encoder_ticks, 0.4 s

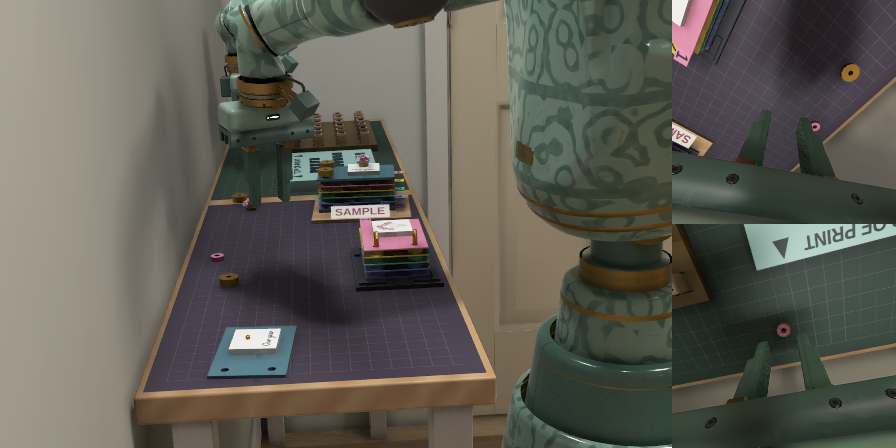R joints 57 65 -54 69 106 -99 38, 484 -538 58, 0 0 -100, 13 99 0, 29. L joints 93 12 -101 83 112 -86 22, 498 5 94, 2 -8 -100, 97 25 0, 29. Torso joints 320. Base. Camera 589 1147 406, -15 -94 -30, -98 17 -5
2700,2782,1431,2839,3254,921,2485,29,3106,2185,895,2993,3324,1067,2293,29,320,0,0,2048

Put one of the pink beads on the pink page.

2699,2782,1431,2838,3254,921,2484,29,3109,2099,864,2826,3320,1116,2623,29,320,0,0,2048
